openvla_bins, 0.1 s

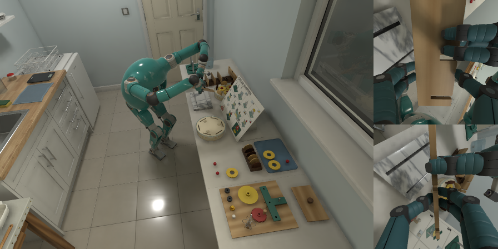R 123 -278 1641, 32 7 95, 23 -97 -1, 1, tips 0 -9 144, 12 9 146, -12 9 146. L 81 -294 1680, -22 98 -2, -34 -9 -94, 66, tips 0 42 145, 12 -42 146, -12 -41 147. Base. Camera 1110, -7 -73 -68

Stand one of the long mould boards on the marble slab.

128 128 128 128 128 128 0 128 128 128 128 128 128 128 128 128 128 127 128 128 128 128 135 128 133 128 128 124 128 128 124 128 128 128 128
